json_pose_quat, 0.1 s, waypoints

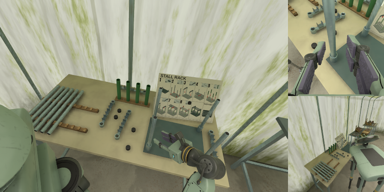R 630 -24 190, -7 84 -54, 100 8 -2, 40. Base. Camera 343 -230 781, 43 57 -70, 84 -53 9
{"arm": {"position": [0.630, -0.024, 0.190], "rotation": [0.358, -0.598, -0.641, -0.322], "gripper": 0.040}, "base": [0.000, 0.000, 0.000]}

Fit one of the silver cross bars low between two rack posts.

{"arm": {"position": [0.672, -0.047, 0.201], "rotation": [0.290, -0.741, -0.492, -0.352]}, "base": [0.000, -0.001, 0.001]}
